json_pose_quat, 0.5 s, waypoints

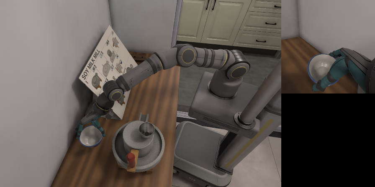R 502 520 88, -22 40 -89, 88 48 0, 81, tips 13 -14 101, 19 90 104, 2 84 105. Base. Camera 157 753 761, 29 -59 -75, -90 -43 -1
{"arm": {"position": [0.502, 0.520, 0.088], "rotation": [0.200, -0.498, -0.836, -0.118], "gripper": 0.081, "thumb": [0.013, -0.014, 0.101], "index": [0.019, 0.090, 0.104], "middle": [0.002, 0.084, 0.105]}, "base": [0.000, 0.000, 0.000]}

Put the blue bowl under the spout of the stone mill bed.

{"arm": {"position": [0.453, 0.366, 0.189], "rotation": [0.196, -0.541, -0.808, -0.127], "gripper": 0.074, "thumb": [0.011, -0.002, 0.104], "index": [0.017, 0.076, 0.108], "middle": [0.004, 0.074, 0.105]}}
